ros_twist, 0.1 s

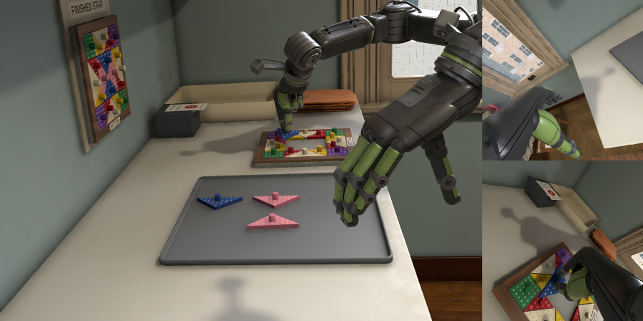R 477 -472 835, 1 0 -100, 13 -99 0, 2, tips 15 34 125, 16 56 126, 6 45 65, -10 42 58, -22 41 53. L 498 316 971, 0 0 -100, -100 0 0, 96, tips 15 12 123, 21 -106 124, 4 -106 125, -13 -107 122, -28 -104 102. Base. Camera 709 846 1223, -8 -94 -33, -99 11 -8

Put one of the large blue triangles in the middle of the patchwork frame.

right_twist: {linear: {x: -0.045, y: -0.054, z: -0.080}, angular: {x: 0.01, y: 0.01, z: -0.36}}
right_gripper: {position: 0.000}
right_thumb: {thumb_x: 0.000, thumb_y: 0.000, thumb_z: 0.000}
right_index: {index_x: 0.000, index_y: 0.000, index_z: 0.000}
right_middle: {middle_x: 0.000, middle_y: 0.000, middle_z: 0.000}
right_ring: {ring_x: 0.000, ring_y: 0.000, ring_z: 0.000}
right_little: {little_x: 0.000, little_y: 0.000, little_z: 0.000}
left_twist: {linear: {x: 0.000, y: 0.000, z: 0.000}, angular: {x: 0.00, y: 0.00, z: 0.00}}
left_gripper: {position: 0.096}
left_thumb: {thumb_x: 0.000, thumb_y: 0.000, thumb_z: 0.000}
left_index: {index_x: 0.000, index_y: 0.000, index_z: 0.000}
left_middle: {middle_x: 0.000, middle_y: 0.000, middle_z: 0.000}
left_ring: {ring_x: 0.000, ring_y: 0.000, ring_z: 0.000}
left_little: {little_x: 0.000, little_y: 0.000, little_z: 0.000}
cmd_vel: {linear: {x: 0.000, y: 0.000}, angular: {z: 0.00}}
